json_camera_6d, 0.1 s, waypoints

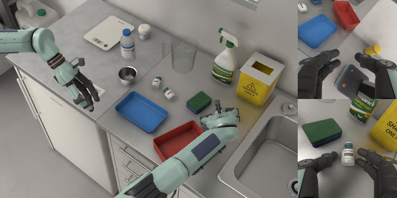R 289 68 1435, 14 -13 98, 97 -16 -16, 49, tips 0 -36 176, 15 35 178, -15 35 178. L -212 13 1282, 56 75 34, -2 43 -90, 38, tips 0 31 177, 15 -30 178, -15 -30 178. Camera 1202, -2 -62 -78
{"right": {"position": [0.289, 0.068, 1.435], "rotation": [-0.174, -0.979, -0.105, 0.975, -0.156, -0.161], "gripper": 0.049, "thumb": [0.000, -0.036, 0.176], "index": [0.015, 0.035, 0.178], "middle": [-0.015, 0.035, 0.178]}, "left": {"position": [-0.212, 0.013, 1.282], "rotation": [0.827, -0.501, -0.253, -0.019, 0.425, -0.905], "gripper": 0.038, "thumb": [0.000, 0.031, 0.177], "index": [0.015, -0.030, 0.178], "middle": [-0.015, -0.030, 0.178]}}

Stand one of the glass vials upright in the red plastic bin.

{"right": {"position": [0.289, 0.069, 1.437], "rotation": [-0.175, -0.979, -0.102, 0.974, -0.157, -0.164], "gripper": 0.050, "thumb": [0.000, -0.037, 0.176], "index": [0.015, 0.035, 0.178], "middle": [-0.015, 0.035, 0.178]}, "left": {"position": [-0.212, 0.012, 1.281], "rotation": [0.834, -0.497, -0.240, -0.007, 0.425, -0.905], "gripper": 0.039, "thumb": [0.000, 0.031, 0.176], "index": [0.015, -0.030, 0.178], "middle": [-0.015, -0.030, 0.178]}}
